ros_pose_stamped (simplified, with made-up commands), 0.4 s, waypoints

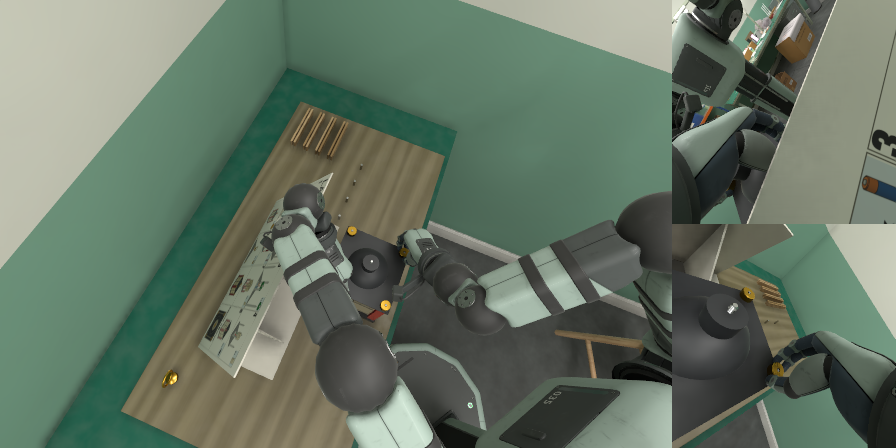R 467 -20 191, 6 -3 -100, 92 -40 7, 15, tips 13 26 104, 20 53 105, 5 52 105, -8 37 47. L 498 152 191, -7 -1 -100, 99 11 -7, 15, tips 13 -26 104, 20 -53 105, 6 -53 105, -8 -36 47. Base. Camera 388 274 880, 28 -27 -92, -53 -85 8
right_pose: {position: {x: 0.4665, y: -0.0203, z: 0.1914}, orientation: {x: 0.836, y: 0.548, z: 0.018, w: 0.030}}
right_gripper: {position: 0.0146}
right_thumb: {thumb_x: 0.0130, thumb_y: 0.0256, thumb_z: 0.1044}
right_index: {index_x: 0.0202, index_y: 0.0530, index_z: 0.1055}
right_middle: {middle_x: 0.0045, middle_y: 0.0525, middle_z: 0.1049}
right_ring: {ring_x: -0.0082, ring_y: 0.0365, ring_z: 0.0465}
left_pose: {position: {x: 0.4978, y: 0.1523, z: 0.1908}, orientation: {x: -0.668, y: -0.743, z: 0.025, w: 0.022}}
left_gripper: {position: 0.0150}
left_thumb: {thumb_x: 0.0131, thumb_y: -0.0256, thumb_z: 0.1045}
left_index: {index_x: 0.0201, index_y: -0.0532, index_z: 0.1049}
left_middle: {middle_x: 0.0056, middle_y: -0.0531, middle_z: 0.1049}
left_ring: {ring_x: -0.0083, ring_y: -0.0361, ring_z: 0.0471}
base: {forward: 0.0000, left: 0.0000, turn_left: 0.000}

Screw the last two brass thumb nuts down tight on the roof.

right_pose: {position: {x: 0.4666, y: -0.0202, z: 0.1928}, orientation: {x: 0.744, y: 0.668, z: 0.024, w: 0.026}}
right_gripper: {position: 0.0179}
right_thumb: {thumb_x: 0.0129, thumb_y: 0.0235, thumb_z: 0.1046}
right_index: {index_x: 0.0200, index_y: 0.0539, index_z: 0.1054}
right_middle: {middle_x: 0.0045, middle_y: 0.0545, middle_z: 0.1051}
right_ring: {ring_x: -0.0082, ring_y: 0.0356, ring_z: 0.0474}
left_pose: {position: {x: 0.4974, y: 0.1521, z: 0.1922}, orientation: {x: -0.548, y: -0.836, z: 0.030, w: 0.017}}
left_gripper: {position: 0.0175}
left_thumb: {thumb_x: 0.0131, thumb_y: -0.0247, thumb_z: 0.1045}
left_index: {index_x: 0.0201, index_y: -0.0542, index_z: 0.1050}
left_middle: {middle_x: 0.0055, middle_y: -0.0541, middle_z: 0.1050}
left_ring: {ring_x: -0.0083, ring_y: -0.0366, ring_z: 0.0472}
base: {forward: 0.0000, left: 0.0001, turn_left: 0.000}
